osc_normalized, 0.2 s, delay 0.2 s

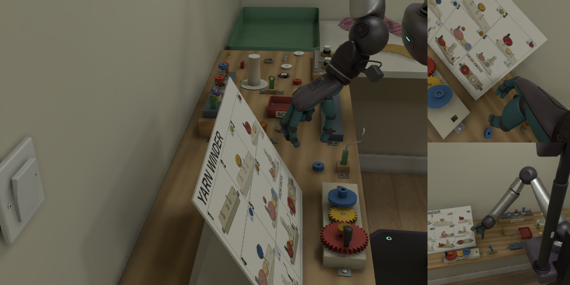R 385 407 115, 0 1 -100, 95 31 0, 46, tips 15 17 124, 23 78 125, 6 79 125, -10 40 66, -21 39 59. Base. Camera 407 1445 673, 15 -86 -48, -99 -15 -3

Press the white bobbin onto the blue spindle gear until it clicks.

[0.091, -0.289, 0.009, 0.000, 0.000, 0.000, -0.05, 0.000, 0.000, 0.000, 0.000, 0.000, 0.000, 0.000, 0.000, 0.000, 0.000, 0.000, 0.000, 0.000, 0.000, 0.000, 0.000, 0.000, 0.000]
